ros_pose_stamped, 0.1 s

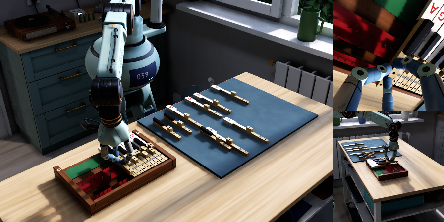R 503 -441 87, -8 10 -99, 2 100 10, 10, tips 0 -2 144, 16 8 146, -18 8 146. Base. Camera 1322 -957 837, -64 56 -52, 66 75 -1
pose: {position: {x: 0.5032, y: -0.4411, z: 0.0873}, orientation: {x: -0.006, y: -0.998, z: -0.048, w: 0.040}}
gripper: {position: 0.0100}
thumb: {thumb_x: 0.0000, thumb_y: -0.0019, thumb_z: 0.1442}
index: {index_x: 0.0160, index_y: 0.0076, index_z: 0.1462}
middle: {middle_x: -0.0176, middle_y: 0.0081, middle_z: 0.1459}
base: {forward: 0.0000, left: 0.0000, turn_left: 0.000}

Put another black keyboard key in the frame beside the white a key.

pose: {position: {x: 0.5034, y: -0.4411, z: 0.0801}, orientation: {x: -0.006, y: -0.998, z: -0.048, w: 0.040}}
gripper: {position: 0.0000}
thumb: {thumb_x: 0.0000, thumb_y: -0.0007, thumb_z: 0.1435}
index: {index_x: 0.0081, index_y: 0.0062, index_z: 0.1431}
middle: {middle_x: -0.0088, middle_y: 0.0060, middle_z: 0.1422}
